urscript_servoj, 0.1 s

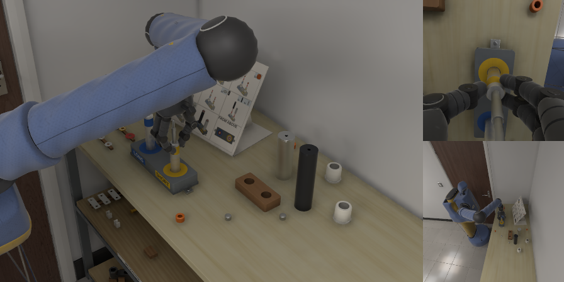R joints 124 37 -119 125 -68 19 -3, 615 -160 135, -3 1 -100, -100 5 3, 17, tips 0 -20 177, 15 18 178, -15 19 178. Torso joints 551. Base. Camera -178 -1323 1114, 51 64 -57, 78 -62 0
servoj([2.1677, 0.6419, -2.0737, 2.1820, -1.1955, 0.3376, -0.0438])
rq_move(227)
set_thumb([0.000, -0.020, 0.177])
set_index([0.015, 0.018, 0.178])
set_middle([-0.015, 0.019, 0.178])
set_torso([0.551])
set_base([0.000, 0.000, 0.0000])

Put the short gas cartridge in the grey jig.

servoj([2.1602, 0.6382, -2.0909, 2.1843, -1.1780, 0.3204, -0.0410])
rq_move(252)
set_thumb([0.000, -0.006, 0.171])
set_index([0.015, 0.006, 0.174])
set_middle([-0.015, 0.009, 0.174])
set_torso([0.550])
set_base([0.000, 0.000, -0.0001])
